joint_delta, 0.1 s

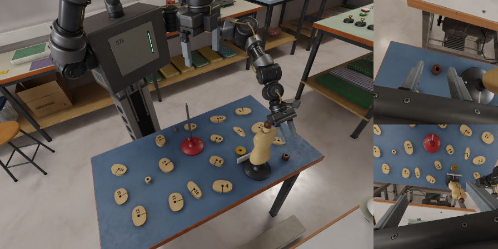R joints 150 -13 -143 73 -30 73 -171, 528 1 534, 0 0 -100, 0 100 0, 110. L joints 83 29 -114 64 -20 -8 -73, 776 249 118, 65 -24 -72, -34 -94 1, 45. Torso joints 764. Base. Camera 918 -410 809, -56 44 -71, 70 71 -11

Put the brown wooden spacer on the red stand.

R500500501500500500500500 L462462501442525505491500 B500500500
